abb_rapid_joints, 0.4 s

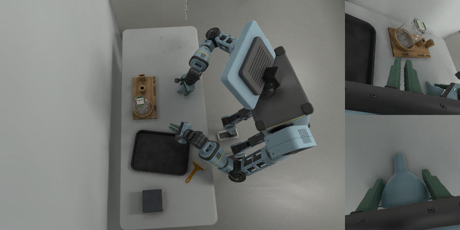R joints 45 60 -39 128 -136 90 45, 400 -319 31, 23 -8 -97, 9 -99 10, 73. L joints 59 10 -36 109 -143 67 28, 555 -37 186, 52 -69 -50, -52 -72 46, 8. Torso joints 409. Base. Camera 649 393 1562, -8 -34 -94, -97 25 -1
T_ROB_R: MoveAbsJ [45.1,59.9,-39.3,128.4,-136.1,90.0,45.5], vmax, fine, tool0;
T_ROB_R: g_MoveTo 72.9;
T_ROB_L: MoveAbsJ [59.2,10.2,-36.0,108.8,-143.1,66.6,28.3], vmax, fine, tool0;
T_ROB_L: g_MoveTo 8.5;
Set_torso [408.6];
Set_base [0.0,0.0,0.0];

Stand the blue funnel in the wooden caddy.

T_ROB_R: MoveAbsJ [45.4,60.0,-39.1,128.7,-135.6,90.5,45.6], vmax, fine, tool0;
T_ROB_R: g_MoveTo 61.2;
T_ROB_L: g_MoveTo 9.2;
